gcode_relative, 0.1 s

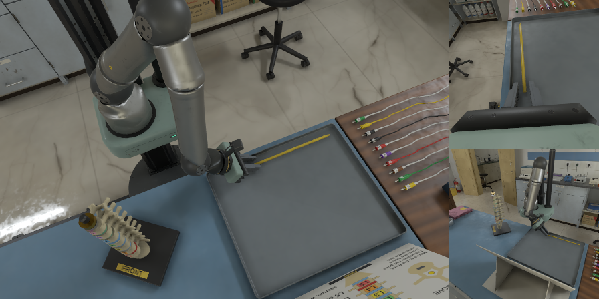R 336 302 21, 0 74 -67, 100 0 -1, 21. Base. Camera 732 115 904, -47 12 -87, 37 92 -7

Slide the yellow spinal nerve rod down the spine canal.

G91 G1 X0.0 Y0.0 Z0.0 A0.0 B0.0 C0.0 S0.2
